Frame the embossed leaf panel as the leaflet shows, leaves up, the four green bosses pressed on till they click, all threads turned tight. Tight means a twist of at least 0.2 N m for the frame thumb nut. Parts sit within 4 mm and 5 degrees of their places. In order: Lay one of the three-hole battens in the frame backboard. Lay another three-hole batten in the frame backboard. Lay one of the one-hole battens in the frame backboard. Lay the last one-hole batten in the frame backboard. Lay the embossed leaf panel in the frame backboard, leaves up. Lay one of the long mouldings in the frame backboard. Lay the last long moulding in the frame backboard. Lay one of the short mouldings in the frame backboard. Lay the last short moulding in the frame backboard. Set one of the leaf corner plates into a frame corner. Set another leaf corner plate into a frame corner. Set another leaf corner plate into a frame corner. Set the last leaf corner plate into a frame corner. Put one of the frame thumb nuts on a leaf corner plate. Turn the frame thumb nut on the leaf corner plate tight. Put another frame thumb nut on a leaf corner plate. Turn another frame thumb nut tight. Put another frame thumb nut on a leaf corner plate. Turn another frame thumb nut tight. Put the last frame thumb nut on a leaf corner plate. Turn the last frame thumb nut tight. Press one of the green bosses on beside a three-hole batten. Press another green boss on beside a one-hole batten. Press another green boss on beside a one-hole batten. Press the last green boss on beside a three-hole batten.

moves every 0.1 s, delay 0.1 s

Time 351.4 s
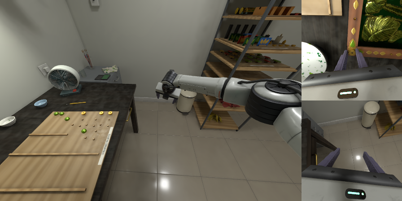C540 R526611385507585552593514466096e569537294 L295618247500600500535500406033e363541217

L500500500500449500500
L500500500500449500500
L500500500500450500500
L500500500500450500500
L501500500500449500500
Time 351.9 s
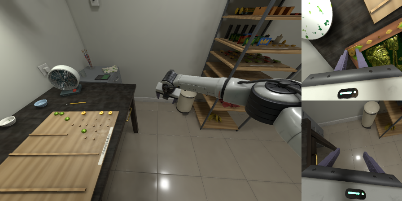C540 R526611385507585552593514466096e569537294 L295618247500600500595500468033e363541217

L501500500501449500500
L500500500501449500500
L499500500500449500500
L500500500500461500468
L500500500500482500500
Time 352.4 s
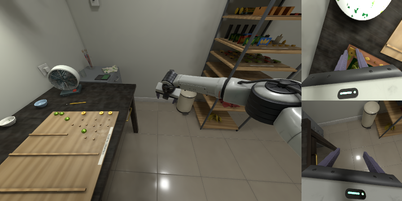C540 R526611385507585552593514466096e569537294 L295618247500600500578500563033e363540217

hold
hold
hold
hold
L501500500500512500500
L501500500500533500500
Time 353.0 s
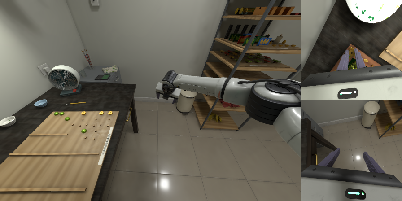C540 R526611385507585552593514466096e569537294 L295618247500600500575500566024e363540217

L501500500500547500500
L500500500500551500500
L500500500500551500500
L500500500500551500500
L500500500500551500500
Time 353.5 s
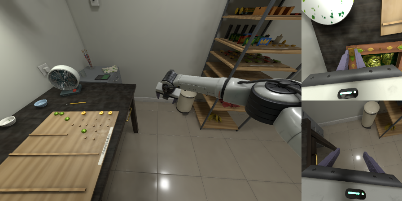C540 R526611385507585552593514466096e569537294 L295618247500600500598500480024e363541217

L500500500500551500500
L500500500500551500500
L499500500500551500500
L499500501500551500500
L499500501500551501500
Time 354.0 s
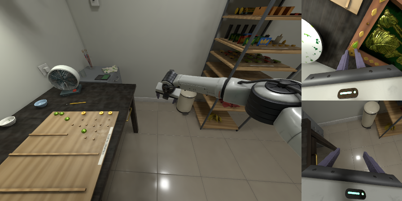C540 R526611385507585552593514466096e569537294 L295618247500600500538500407024e363541217

L499500501500552501500
L499500501500552500500
L499500501500551500500
L499500501500551501500
L499500502501551500500
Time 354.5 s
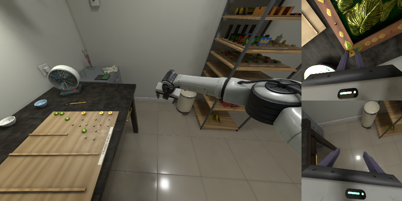C540 R526611385507585552593514466096e569537294 L295618247500600500443500418024e363542217

L499500502501551500500
L499500502500551501500
L500500502500551501500
L500500502501552500500
L500500502501552500500
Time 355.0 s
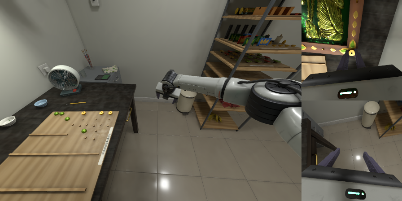C540 R526611385507585552593514466096e569537294 L295618247500600500400500502024e363542217

L500500502501551500500
L500500502501551500500
L501500502501551500500
L501500502500551500500
L501500502500552500500
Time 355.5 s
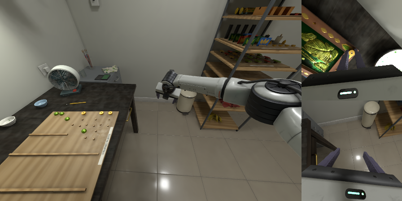C540 R526611385507585552593514466096e569537294 L295618247500600500446500584024e363542217

L501500502500552500500
L501500501500539500500
L501500501500518500500
L501500501500505499500
hold
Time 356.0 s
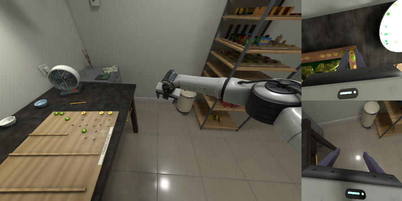C540 R526611385507585552593514466096e569537294 L295618247500600500509500600024e363542217

hold
hold
L501500501500500500510
L501500501500500500509
hold
hold
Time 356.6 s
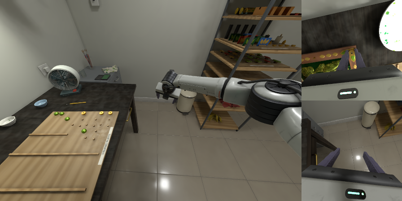C540 R526611385507585552593514466096e569537294 L295618247500600500510500600024e363542217

hold
hold
L500500500500488500500
L500500500500467500500
L500500500500453500500
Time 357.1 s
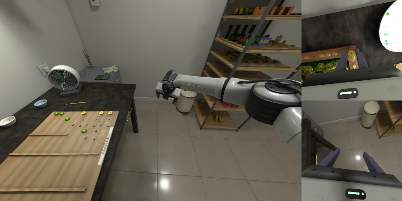C540 R526611385507585552593514466096e569537294 L295618247500600500495500600033e363542217

L500500499500450500500
L500500500500449500500
L500500500500449500500
L500500500500449500500
L500500500500449500500
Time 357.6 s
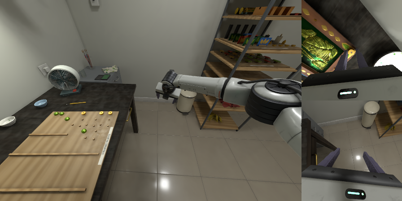C540 R526611385507585552593514466096e569537294 L295618247500600500415500552033e363542217

L500500500500449500500
L500500500500449500500
L500500500500450500500
L500500500500450500500
L500500500500449500500
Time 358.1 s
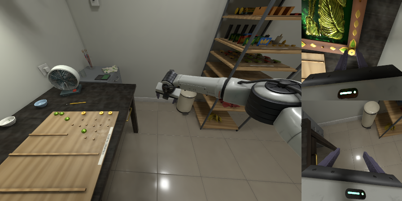C540 R526611385507585552593514466096e569537294 L295618247500600500409500458033e363542217

L500500500500449500500
L500500500500449500500
L500500500501449500500
L501500500501449500500
L501500500500449500500
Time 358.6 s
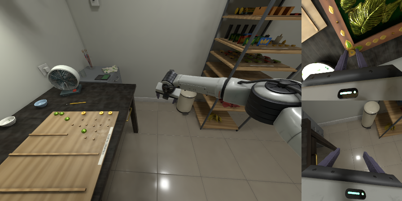C540 R526611385507585552593514466096e569537294 L295618247500600500485500401033e363541217

L500500500500449500500
L500500500500449499500
L500500499500449499500
L500500500500450500500
L500500500500450501500
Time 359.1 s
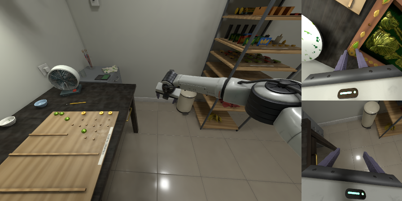C540 R526611385507585552593514466096e569537294 L295618247500600500567500426033e363541218

L500500500500449500500
L500500500501449500500
L500500501500449500500
L500500500500449500500
L500500500500449500500
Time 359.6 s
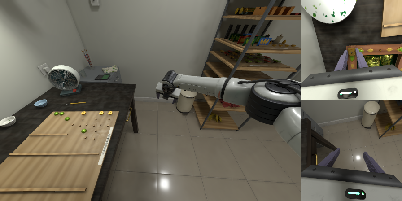C540 R526611385507585552593514466096e569537294 L295618247500600500599500514033e363541217

L500500500500461500468
L500500500500482500500
hold
hold
hold
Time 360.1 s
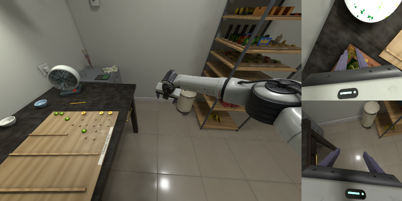C540 R526611385507585552593514466096e569537294 L295618247500600500577500564024e363540217

hold
L500500501500512500500
L500500501500533500500
L500500500500547500500
L500500500500551500500
